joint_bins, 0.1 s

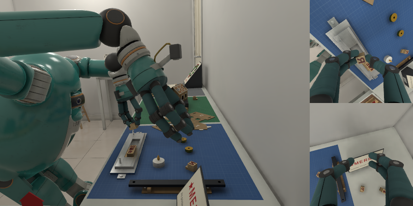R joints 94 120 -62 110 -100 70 -43, 497 -564 227, 49 -37 -79, -45 -88 13, 33, tips 0 -26 145, 12 25 147, -12 25 147. L joints 110 19 -63 107 -109 97 61, 389 -140 94, 22 -18 -96, 67 -68 29, 15, tips 0 17 146, 12 -13 146, -12 -17 147. Torso joints 385. Base. Camera 424 -936 379, 6 96 -26, 99 -8 -6

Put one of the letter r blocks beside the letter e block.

128 128 128 128 128 128 128 69 128 128 128 128 128 128 128 128 128 137 116 121 105 137 126 137 27 128 128 128 128 128 128 128 128 128 128 128 128 128
